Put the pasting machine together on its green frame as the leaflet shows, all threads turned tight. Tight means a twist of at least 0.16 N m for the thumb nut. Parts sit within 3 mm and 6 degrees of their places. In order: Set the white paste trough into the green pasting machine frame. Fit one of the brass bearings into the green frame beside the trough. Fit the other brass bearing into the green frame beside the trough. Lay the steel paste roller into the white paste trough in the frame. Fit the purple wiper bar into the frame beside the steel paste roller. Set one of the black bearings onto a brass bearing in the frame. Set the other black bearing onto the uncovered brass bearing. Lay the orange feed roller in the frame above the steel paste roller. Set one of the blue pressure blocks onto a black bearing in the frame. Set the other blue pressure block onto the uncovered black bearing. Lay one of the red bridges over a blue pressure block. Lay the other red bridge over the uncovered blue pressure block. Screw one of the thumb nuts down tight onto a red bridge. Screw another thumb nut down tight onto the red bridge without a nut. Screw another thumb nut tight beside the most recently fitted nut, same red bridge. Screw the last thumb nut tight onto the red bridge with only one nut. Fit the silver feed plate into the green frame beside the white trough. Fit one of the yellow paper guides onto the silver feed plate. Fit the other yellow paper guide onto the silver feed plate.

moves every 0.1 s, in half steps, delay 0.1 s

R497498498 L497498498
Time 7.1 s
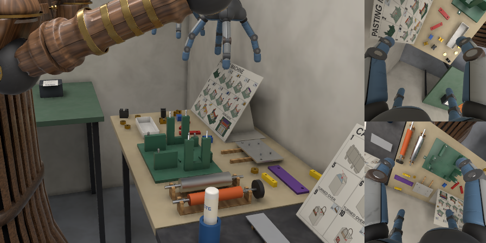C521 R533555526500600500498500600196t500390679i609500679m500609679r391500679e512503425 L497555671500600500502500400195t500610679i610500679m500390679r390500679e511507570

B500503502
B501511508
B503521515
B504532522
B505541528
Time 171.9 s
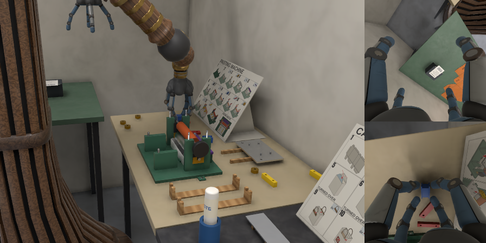C521 R500649652500600500584500445041t500470679i531500679m500531679r468500679e494552550 L383560732500600500531500405195t500610679i610500679m500390679r390500679e476470691

Rt500501500i497500500m500490500r512500500
Rt500503498i495499497m499495497r504500498
Rt500506495i490498493m499491493r508501494
Rt500510494i486498492m497488491r511503492
Ri487497494
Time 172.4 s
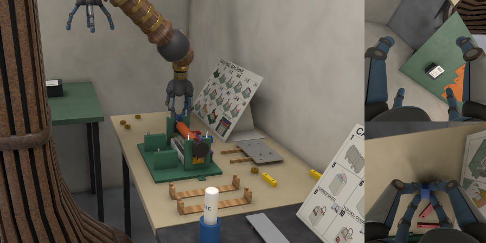C521 R500649652500600500584500445031t500474678i527502678m502525678r474498678e494552550 L383560732500600500531500405195t500610679i610500679m500390679r390500679e476470691

Rt500505498i493495497m496494497r505504497
Ri493494497r504505498
Ri493493497m495495498r505506498
R499488498
R499472498500498500500
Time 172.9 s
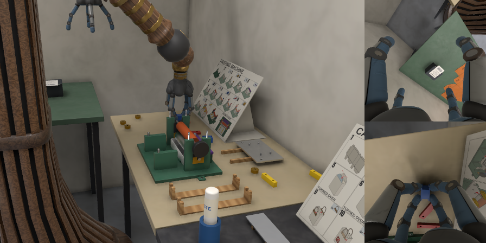C521 R500649652500600500584500445030t500475678i526502678m502524677r474498677e494552550 L383560732500600500531500405195t500610679i610500679m500390679r390500679e476470691

R498464491500496500500e516488494
R500470482500490500500
R500474470500484500500
R497474460500476500500i493493496m494494497r505506497
R497472452500470500500t500507497i491492496m493493497r507507497
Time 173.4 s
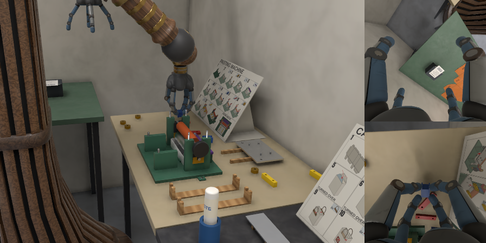C521 R500641647500600500589500454031t500474678i526502678m502525678r474499677e498551545 L383560732500600500531500405195t500610679i610500679m500390679r390500679e476470691

R499470445498466501500t500508496i490491495m493492496r507506496e527492455
R499470442498464501500i489491495m494491496r509506496e528488454
R501468443498464501500e526488453
R499468442497466500500m493491496e524486455
R499468442497466500500e527482455
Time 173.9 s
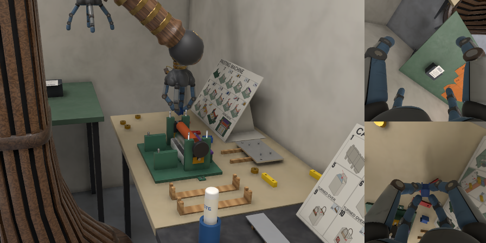C521 R500633632500600501599500486031t500474678i526502678m502524678r475499677e505550530 L383560732500600500531500405195t500610679i610500679m500390679r390500679e476470691

R501468443498464501500
R501468443498464501500
R499468442498464501500
R498470443498464501500e525472456
R501468443498464501500e527466458
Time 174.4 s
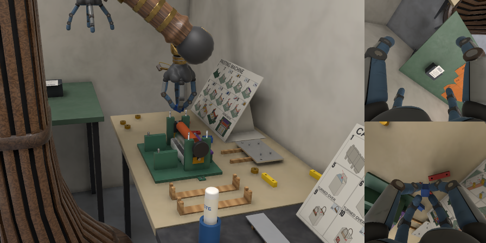C521 R500624617500600501598499520030t500474678i526502678m502524678r475499677e511546514 L383560732500600500531500405195t500610679i610500679m500390679r390500679e475470691

R501468443498464501500t501508496m492491496r508507496e524468458
R501468443497464500500e524468458
R498468443497466500500e523466456
R498468443498466501500e521462455
R501468443498464501500
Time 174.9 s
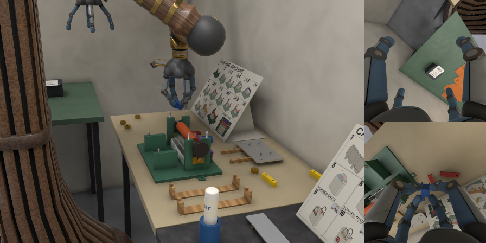C521 R500616601501600501585499552030t500474678i526502678m501524678r475499677e517537500 L383559732500600500531500405195t500610679i610500679m500390679r390500679e475470691

R501470443498464501500
R501470443498464501500
R498474443498466501500
R499476445500468500500e513458457
R499484453500472500500
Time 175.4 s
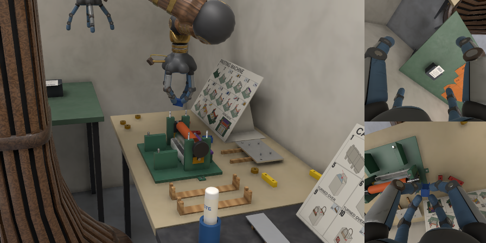C521 R500608586500600501562499578030t500474678i526502678m501524678r475499677e521527486 L383560732500600500531500405195t500610679i610500679m500390679r390500679e475470691

R499492466498478501500
R500508473498484501500t501509496r508508497
R500528476500486500500t501509495m498494497r506501497
R498540480500488500500t501510495m501495497r506498497
R498542489t501510495i488492494m502495497r506496497
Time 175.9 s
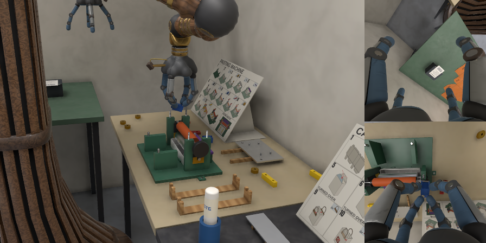C521 R500611578500600501546500589029t500474678i526501678m495522677r476506677e522521478 L383560732500600500531500405195t500610679i610500679m500390679r390500679e475470691

R499532496
R499514498t501510495m503495498r505496497
hold
Rt501510495m504495498r505498498
hold
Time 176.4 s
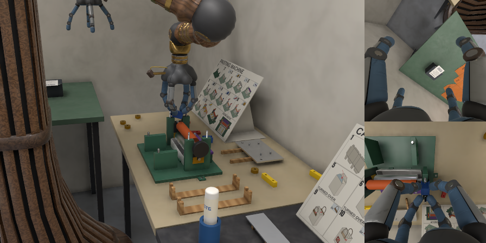C521 R500616577500600500545500589030t500474678i527500678m497523677r476502676e520524477 L383560732500600500531500405195t500610679i610500679m500390679r390500679e475470691

R499500498
R500506497502498499500
R502510499t501510495i487493494r503498498
R502510499502498499500
R497498497
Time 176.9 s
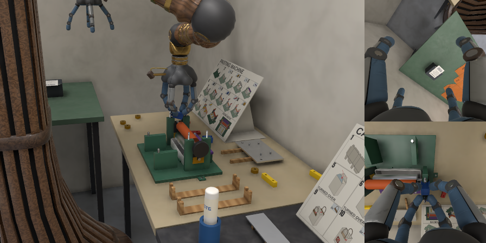C521 R500617577500600501544499590029t500474678i527500678m499523677r477501677e520524477 L383559732500600500531500405195t500610679i610500679m500390679r390500679e475470691

Rt501509496m502495498
hold
hold
hold
hold
R497490497
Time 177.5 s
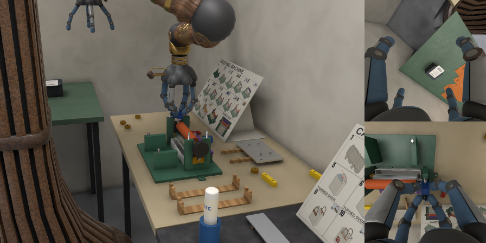C521 R500617577501600501544499590029t500474678i527501678m500523678r476500676e520524477 L383560732500600500531500405195t500610679i610500679m500390679r390500679e475470691

R497484497
R500488497t501510495m502495497r502500499
hold
hold
hold
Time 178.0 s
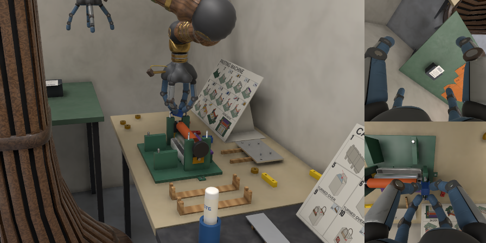C521 R500615577501600501544499590029t500474678i527501678m501523677r476500676e520523476 L383560732500600500531500405195t500610679i610500679m500390679r390500679e475470691

R500500497504498499500
R502500496512496495500
R500502494512496495500
R499506496507498496500
R499508498t501510495i486493493m501496498r502500500
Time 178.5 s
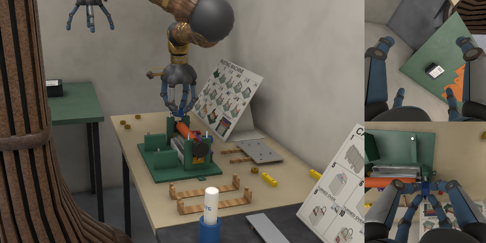C521 R501615577503600507542492591029t500474678i527501678m501523677r476500676e519523472 L383560732500600500531500405195t500610679i610500679m500390679r390500679e475470691

R500510500
R500510500
R499510498
R497510497t501509496m498498499r503500498
R497498497
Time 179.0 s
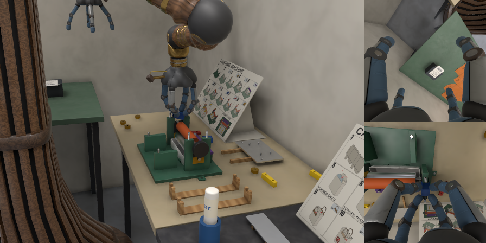C521 R501618578504600508541491591026t500476677i526503678m503522677r476500677e518525472 L383560732500600500531500405195t500610679i610500679m500390679r390500679e475470691

hold
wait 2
Rt501508496m497498499r504500498
hold
hold
R497492497
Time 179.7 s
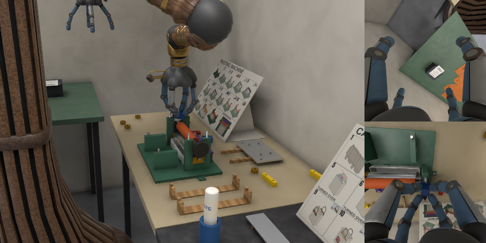C521 R501618577504600508541491591027t500476677i526503678m502522677r476500677e518525472 L383560732500600500531500405195t500610679i610500679m500390679r390500679e475470691

R497484497t501508496m496499500
R499486498
R499492498
hold
hold
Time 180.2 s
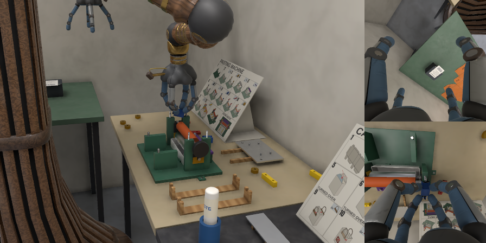C521 R501615577504600508541491591028t500475677i526503678m501523677r476499677e518524472 L383559732500600500531500405195t500610679i610500679m500390679r390500679e475470691

R497500497
R497502497499496496500
R496502498498494491500
R497504500499496493500
R499508498499498496500
R499510498
